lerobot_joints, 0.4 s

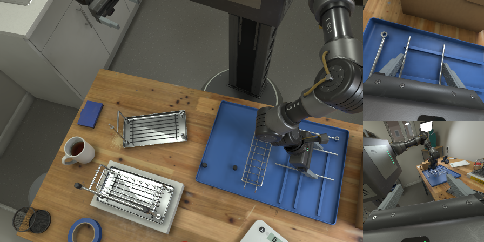R joints 2 56 29 127 -65 52 -111, 343 -292 307, 4 100 -7, 100 -4 -3, 110. L joints 100 27 -147 103 -76 -7 84, 444 471 20, -12 63 -77, 98 18 0, 95. Torso joints 808. Camera 844 344 1028, -29 -32 -90, -50 86 -15
{"right_j1.pos": 2.0, "right_j2.pos": 55.9, "right_j3.pos": 29.4, "right_j4.pos": 127.1, "right_j5.pos": -65.0, "right_j6.pos": 52.1, "right_j7.pos": -111.0, "right_grip.pos": 100, "left_j1.pos": 99.7, "left_j2.pos": 26.8, "left_j3.pos": -147.2, "left_j4.pos": 102.5, "left_j5.pos": -76.3, "left_j6.pos": -6.8, "left_j7.pos": 83.9, "left_grip.pos": 86, "t1.pos": 808.3}

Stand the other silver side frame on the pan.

{"right_j1.pos": 1.8, "right_j2.pos": 55.9, "right_j3.pos": 29.7, "right_j4.pos": 127.2, "right_j5.pos": -65.1, "right_j6.pos": 52.2, "right_j7.pos": -111.1, "right_grip.pos": 100, "left_j1.pos": 106.2, "left_j2.pos": 28.4, "left_j3.pos": -144.8, "left_j4.pos": 110.4, "left_j5.pos": -78.7, "left_j6.pos": -6.8, "left_j7.pos": 88.4, "left_grip.pos": 77, "t1.pos": 808.4}
